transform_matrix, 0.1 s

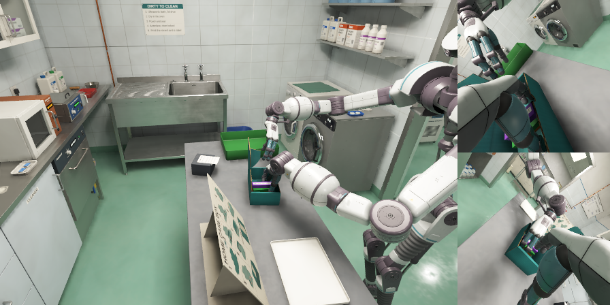R 727 -205 129, 33 17 -93, -9 99 15, 119, tips 22 -14 152, 30 129 153, 6 130 154. L 712 -27 29, 24 1 -97, -8 100 -1, 97, tips 21 0 153, 30 -118 154, 6 -116 154. Base. Camera 824 1061 843, 7 -87 -50, -100 -9 1
right matrix: -0.940 -0.090 0.330 0.727 -0.036 0.985 0.168 -0.205 -0.340 0.147 -0.929 0.129; gripper: 0.119; thumb: 0.022 -0.014 0.152; index: 0.030 0.129 0.153; middle: 0.006 0.130 0.154
left matrix: -0.968 -0.076 0.239 0.712 -0.075 0.997 0.013 -0.027 -0.239 -0.006 -0.971 0.029; gripper: 0.097; thumb: 0.021 0.000 0.153; index: 0.030 -0.118 0.154; middle: 0.006 -0.116 0.154
base: 0.000 0.000 0.000

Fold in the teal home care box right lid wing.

right matrix: -0.940 -0.091 0.330 0.726 -0.036 0.985 0.168 -0.205 -0.340 0.146 -0.929 0.129; index: 0.030 0.130 0.153
left matrix: -0.968 -0.077 0.238 0.711 -0.075 0.997 0.016 -0.027 -0.239 -0.003 -0.971 0.064; gripper: 0.101; thumb: 0.022 0.004 0.153; index: 0.030 -0.119 0.154; middle: 0.006 -0.120 0.154
base: 0.000 0.000 -0.001
